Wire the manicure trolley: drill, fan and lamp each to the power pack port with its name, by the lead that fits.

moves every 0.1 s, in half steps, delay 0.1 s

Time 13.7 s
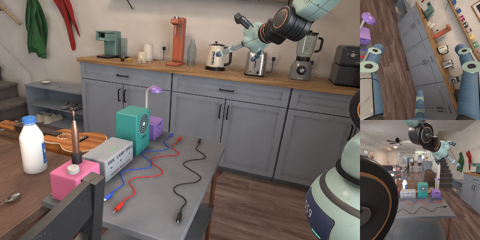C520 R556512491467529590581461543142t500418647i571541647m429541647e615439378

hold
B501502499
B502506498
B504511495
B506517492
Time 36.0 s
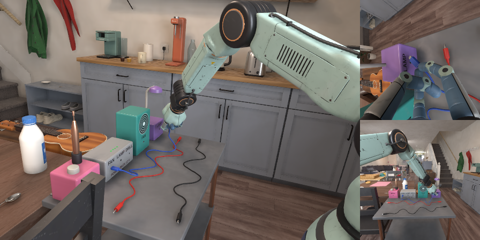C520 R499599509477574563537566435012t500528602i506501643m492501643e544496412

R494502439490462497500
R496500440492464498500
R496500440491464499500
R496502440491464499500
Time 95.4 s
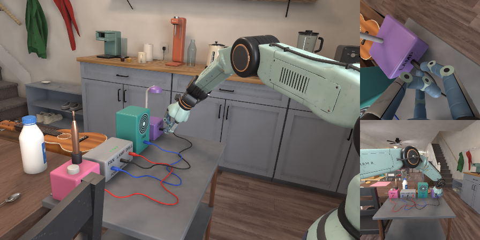C520 R495605517452582531582555483017t500528602i508506645m491506645e554515425

R471496506
hold
hold
hold
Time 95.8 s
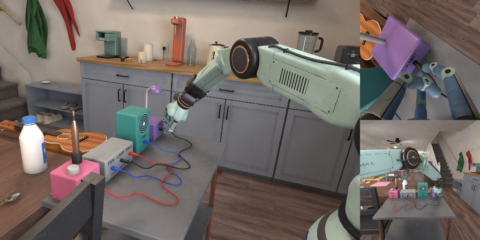C520 R495604517452582531582554482021t500528602i507510645m489510646e553516425

R485502503
R493506500
R500508500
R504508498
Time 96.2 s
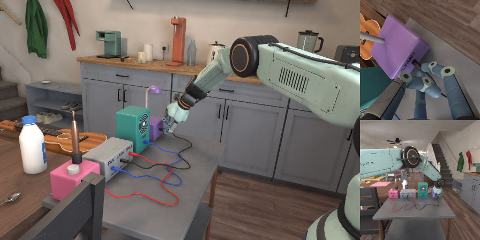C520 R495605517452582531582555483017t500528602i507506644m490506645e554515425

R504506498
R504504498
Ri480495488m520495488
Ri480497488
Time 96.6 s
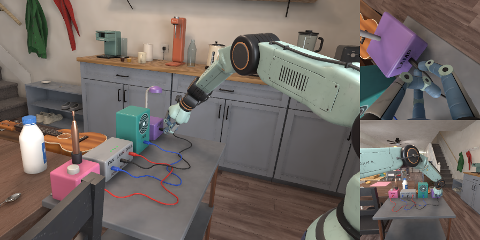C520 R497606516451582531582555483014t500528602i508500643m491500644e554513425

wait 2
Ri512507501m490506499
Ri513507500m488507499
Ri512507499m488507498
Ri507505501m494505501
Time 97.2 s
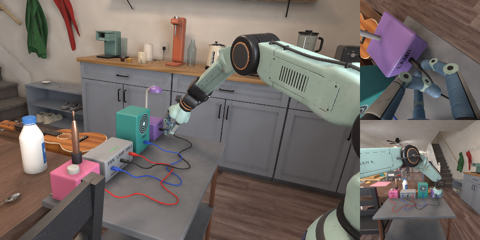C520 R497606516451581531581555483025t500528602i516505643m484504642e554514425

Ri498502503m502502503
Ri495501503m506501504
Ri494499502
Ri496499501
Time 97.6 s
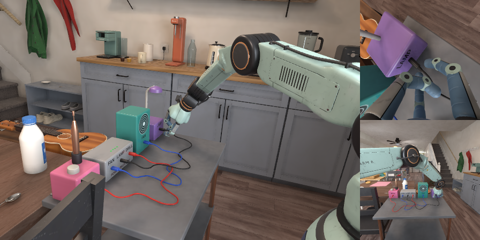C520 R497606516451581531581555483028t500528602i517508646m483508646e554513425

hold
Rm501500500
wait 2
R512482495
R527462490
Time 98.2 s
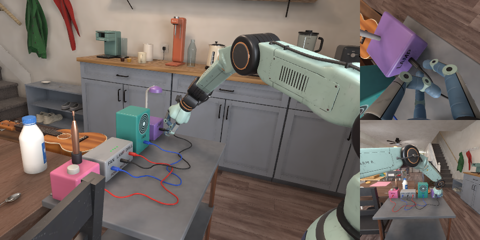C520 R497606516451581531581555483024t500528602i514507647m486508646e554513425

R541442477
R552432466498500499500
R556430456497498498500
R557434450
